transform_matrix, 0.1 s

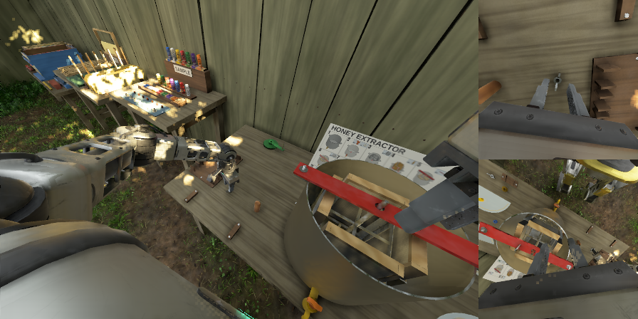R 271 -120 501, 0 0 -100, -51 86 0, 38. L 474 266 54, 0 0 -100, 52 85 0, 36. Base. Head 26 46. Camera 112 35 670, 62 31 -72, 44 -90 0
right matrix: -0.862 -0.507 0.001 0.271 -0.507 0.862 -0.001 -0.120 -0.001 -0.001 -1.000 0.501; gripper: 0.038
left matrix: -0.853 0.521 -0.002 0.474 0.521 0.853 0.001 0.266 0.002 0.000 -1.000 0.054; gripper: 0.036
base: 0.000 0.000 0.000
head: 0.455 0.804

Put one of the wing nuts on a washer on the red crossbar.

right matrix: -0.862 -0.507 0.000 0.271 -0.507 0.862 -0.001 -0.120 0.000 -0.001 -1.000 0.501
left matrix: -0.858 0.514 -0.002 0.476 0.514 0.858 0.001 0.265 0.002 0.000 -1.000 0.045
